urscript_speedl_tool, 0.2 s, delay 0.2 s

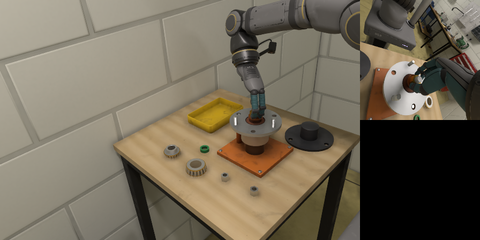R 143 373 630, 0 100 0, 0 0 -100, 21, tips 16 23 104, 21 57 105, 4 56 105. Base. Camera 504, -6 51 86, 99 12 0

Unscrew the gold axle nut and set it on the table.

speedl(in_tool([0.003, 0.001, 0.000, 0.01, 0.02, 2.11]), a=5)
rq_move(142)
set_thumb([-0.012, -0.014, 0.000])
set_index([-0.001, 0.007, 0.000])
set_middle([0.005, -0.001, 0.000])
set_base([0.000, 0.000, 0.00])
